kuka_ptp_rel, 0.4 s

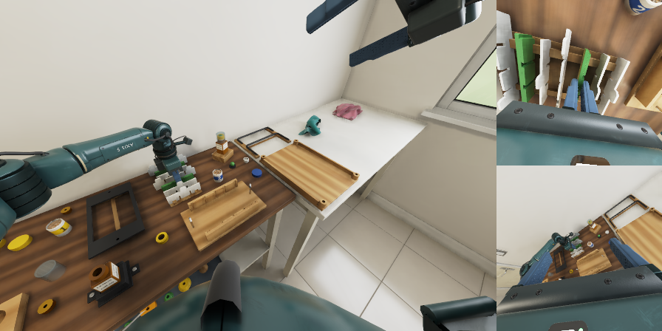R joints 93 57 -33 123 -87 89 60, 402 -177 479, 69 50 -52, 32 -86 -40, 110. L joints 82 29 -92 63 -94 81 -26, 585 213 43, 0 -1 -100, -86 -51 0, 8. Torso joints 364. Base. Camera 113 -9 501, 75 -8 -66, -11 -99 0

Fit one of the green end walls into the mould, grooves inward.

R: PTP_REL {A1 0.03, A2 0.07, A3 0.08, A4 0.09, A5 0.08, A6 0.02, A7 0.05}
L: PTP_REL {A1 3.33, A2 1.12, A3 1.02, A4 2.43, A5 1.21, A6 3.69, A7 1.06}
L: GRIP(0.4)
